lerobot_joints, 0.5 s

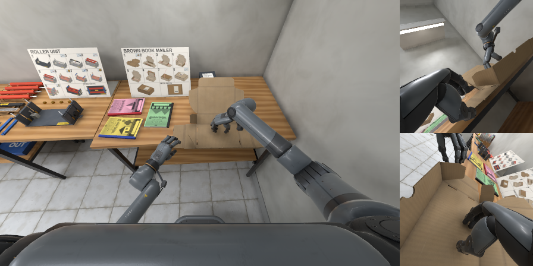R joints 31 31 -36 87 58 -66 -40, 593 -119 23, 5 -12 -99, 31 95 -10, 40, tips 17 19 123, 26 75 124, 6 75 124, -15 76 121. L joints -21 23 -27 102 -9 15 19, 480 123 32, 67 -38 -64, -56 32 -77, 39, tips 17 -19 124, 26 -75 125, 6 -75 125, -15 -75 121. Torso joints 702. Base. Head 0 54. Camera 121 0 647, 59 0 -81, 0 -100 0
{"right_j1.pos": 30.6, "right_j2.pos": 31.1, "right_j3.pos": -35.8, "right_j4.pos": 86.6, "right_j5.pos": 58.2, "right_j6.pos": -66.2, "right_j7.pos": -39.7, "right_grip.pos": 41, "right_thumb_x.pos": 16.9, "right_thumb_y.pos": 18.9, "right_thumb_z.pos": 123.3, "right_index_x.pos": 26.1, "right_index_y.pos": 74.9, "right_index_z.pos": 124.3, "right_middle_x.pos": 5.6, "right_middle_y.pos": 75.0, "right_middle_z.pos": 124.1, "right_ring_x.pos": -15.2, "right_ring_y.pos": 76.0, "right_ring_z.pos": 121.4, "left_j1.pos": -21.5, "left_j2.pos": 22.8, "left_j3.pos": -27.2, "left_j4.pos": 102.3, "left_j5.pos": -8.7, "left_j6.pos": 14.9, "left_j7.pos": 18.5, "left_grip.pos": 41, "left_thumb_x.pos": 16.7, "left_thumb_y.pos": -19.3, "left_thumb_z.pos": 124.0, "left_index_x.pos": 26.1, "left_index_y.pos": -74.7, "left_index_z.pos": 124.7, "left_middle_x.pos": 5.6, "left_middle_y.pos": -75.3, "left_middle_z.pos": 124.7, "left_ring_x.pos": -15.1, "left_ring_y.pos": -75.5, "left_ring_z.pos": 121.1, "t1.pos": 701.9, "forward.pos": 0.0, "left.pos": 0.0, "turn_left.pos": 0.0, "pan.pos": -0.1, "tilt.pos": 54.1}

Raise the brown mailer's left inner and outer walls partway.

{"right_j1.pos": 30.7, "right_j2.pos": 30.9, "right_j3.pos": -36.5, "right_j4.pos": 85.7, "right_j5.pos": 57.5, "right_j6.pos": -66.1, "right_j7.pos": -39.6, "right_grip.pos": 44, "right_thumb_x.pos": 17.0, "right_thumb_y.pos": 18.7, "right_thumb_z.pos": 123.3, "right_index_x.pos": 26.0, "right_index_y.pos": 79.3, "right_index_z.pos": 124.8, "right_middle_x.pos": 5.6, "right_middle_y.pos": 75.0, "right_middle_z.pos": 124.1, "right_ring_x.pos": -15.6, "right_ring_y.pos": 75.7, "right_ring_z.pos": 121.3, "left_j1.pos": -15.6, "left_j2.pos": 22.7, "left_j3.pos": -27.6, "left_j4.pos": 96.0, "left_j5.pos": -6.9, "left_j6.pos": 15.7, "left_j7.pos": 19.4, "left_grip.pos": 41, "left_thumb_x.pos": 16.7, "left_thumb_y.pos": -19.0, "left_thumb_z.pos": 124.1, "left_index_x.pos": 26.5, "left_index_y.pos": -74.9, "left_index_z.pos": 124.7, "left_middle_x.pos": 5.6, "left_middle_y.pos": -75.0, "left_middle_z.pos": 124.7, "left_ring_x.pos": -15.6, "left_ring_y.pos": -75.5, "left_ring_z.pos": 121.0, "t1.pos": 701.5, "forward.pos": 0.0, "left.pos": 0.0, "turn_left.pos": 0.0, "pan.pos": -0.1, "tilt.pos": 54.1}
